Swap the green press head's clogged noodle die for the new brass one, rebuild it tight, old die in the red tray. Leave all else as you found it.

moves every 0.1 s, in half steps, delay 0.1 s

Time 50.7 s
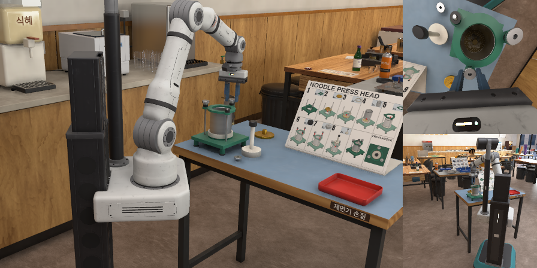C519 R531617714500600500406500534029e486527639

R500500500500450500500
R500500500500400500500
R500500500500376500500
R500500500500376500500
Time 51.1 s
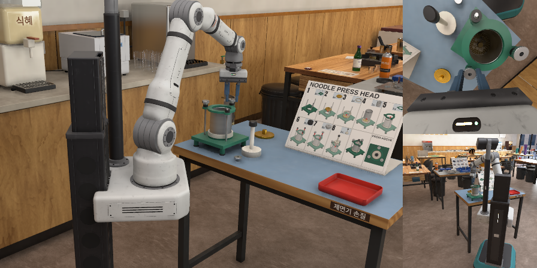C519 R531617714500600500401500490029e486527639

R500500500500376500500
R500500500500376500500
R500500500502374501500
R500500500502374501500
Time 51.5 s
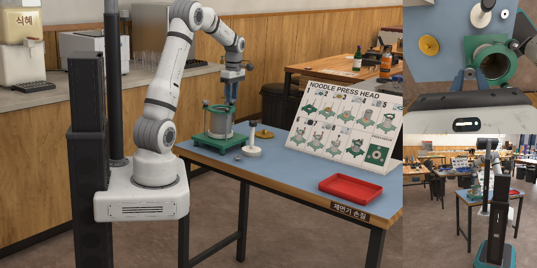C519 R531617714500600500445500416029e486527639

R500500500500374500500
R500500500500376500500
R500500500500376500500
R502500501502374501500
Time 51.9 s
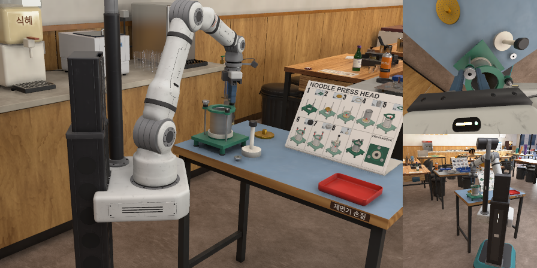C519 R531617714500600500531500405029e486527639

R502500501502374501500
R502500501502376501500
R502500501502376501500
R502500501502374501500
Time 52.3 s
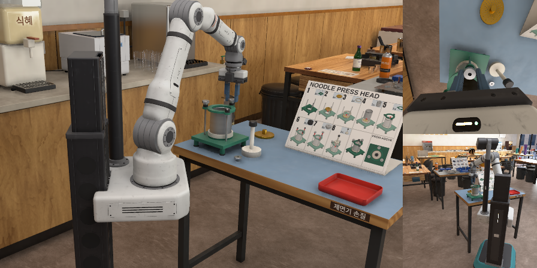C519 R531617714500600500594500465029e486527639

R500500500500374500500
R500500500500376500500
R500500500500376500500
R500500500500374500500
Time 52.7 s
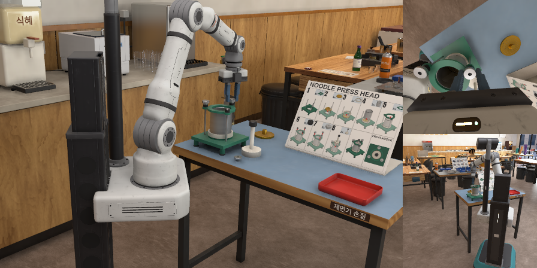C519 R531617714500600500586500552029e486527639

R500500500500374500500
R500500500500376503500
R500500500499376502500
R500500500500374500500
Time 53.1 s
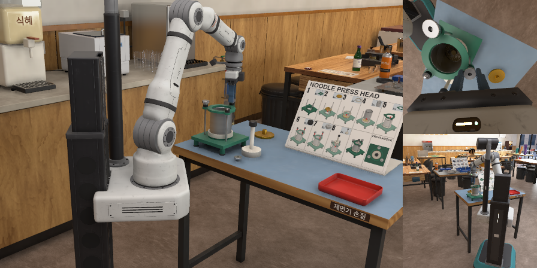C519 R531617714500600500513500599029e486527639

R500500500500374500500
R500500500500382500510
R500500500500420500500
hold
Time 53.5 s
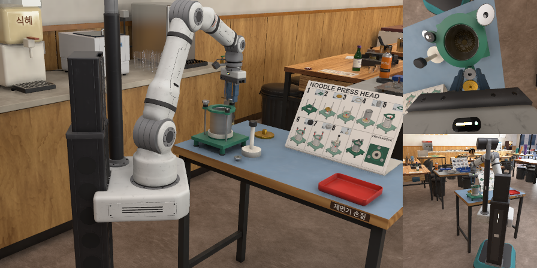C519 R531617714500600500434500575030e486527639

R500500500500536500500
R500500500500592500500
R500500500500620500500
R500498500500626500500
